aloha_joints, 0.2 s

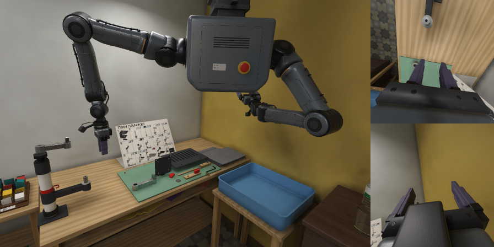R joints -44 20 -10 138 19 20 3, 376 -237 1286, 92 8 39, 6 -100 6, 94. L joints 40 113 -110 115 -22 -6 30, 69 573 1000, 0 0 -100, 81 59 0, 38. Torso joints 717. Base. Camera -833 189 1394, 96 -3 -26, -3 -100 2
[0.703, 1.967, -1.918, 2.014, -0.383, -0.113, 0.529, 0.41, -0.760, 0.342, -0.175, 2.407, 0.324, 0.341, 0.051, 1.00, 0.717, 0.000, 0.000, 0.000]

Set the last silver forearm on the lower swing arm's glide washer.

[0.698, 1.849, -1.977, 2.034, -0.316, -0.228, 0.583, 0.41, -0.760, 0.343, -0.175, 2.407, 0.324, 0.341, 0.052, 1.00, 0.717, 0.000, 0.000, 0.000]
